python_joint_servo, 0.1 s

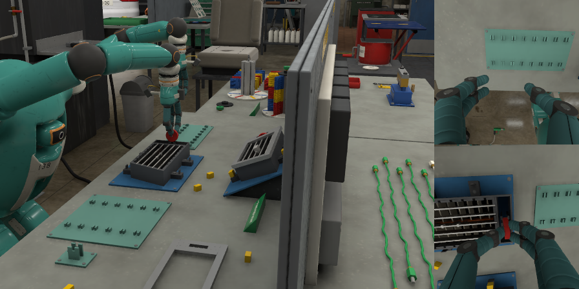R joints 141 27 -93 72 -61 79 162, 501 111 94, 0 7 -100, 1 100 7, 3, tips 0 -9 145, 12 10 147, -12 11 146. L joints 118 105 -71 107 -70 102 -59, 435 400 143, 0 0 -100, -3 -100 0, 60, tips 0 39 145, 12 -38 147, -12 -38 147. Torso joints 373. Base. Camera 972 -1312 554, -21 92 -32, 97 22 0
right.servo_j([2.468, 0.465, -1.631, 1.263, -1.059, 1.385, 2.830])
right.gripper.move(0.003)
right.move_thumb(0.000, -0.009, 0.145)
right.move_index(0.012, 0.010, 0.147)
right.move_middle(-0.012, 0.011, 0.146)
left.servo_j([2.053, 1.825, -1.235, 1.872, -1.221, 1.773, -1.034])
left.gripper.move(0.060)
left.move_thumb(0.000, 0.039, 0.145)
left.move_index(0.012, -0.038, 0.147)
left.move_middle(-0.012, -0.038, 0.147)
torso.move(0.373)
base.move(0.000, 0.000, 0.000)

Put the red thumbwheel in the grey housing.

right.servo_j([2.457, 0.491, -1.628, 1.302, -1.067, 1.348, 2.849])
right.gripper.move(0.000)
right.move_thumb(0.000, 0.014, 0.132)
right.move_index(0.012, -0.012, 0.136)
right.move_middle(-0.012, -0.009, 0.136)
left.servo_j([2.054, 1.823, -1.234, 1.872, -1.221, 1.774, -1.032])
left.move_thumb(0.000, 0.039, 0.146)
